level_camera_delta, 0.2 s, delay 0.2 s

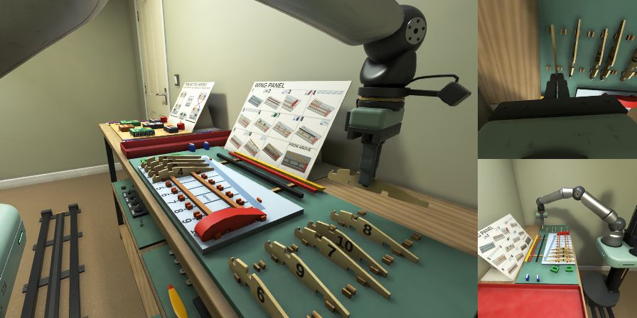R 227 151 382, 1 100 0, -73 1 -69, 3. Camera 250, 0 30 95, 100 -1 0

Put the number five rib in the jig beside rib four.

R397491542500453500497
